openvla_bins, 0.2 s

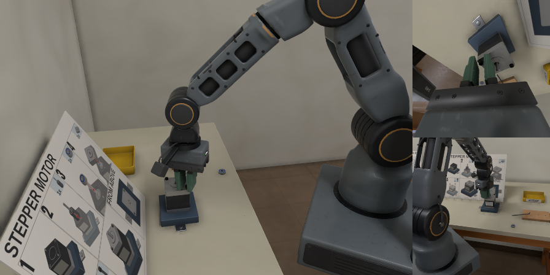R -46 104 784, 1 89 46, -96 -13 25, 14. Base. Camera 560, -1 -88 -47

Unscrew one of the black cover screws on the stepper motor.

128 128 128 128 211 170 38 128 128 128
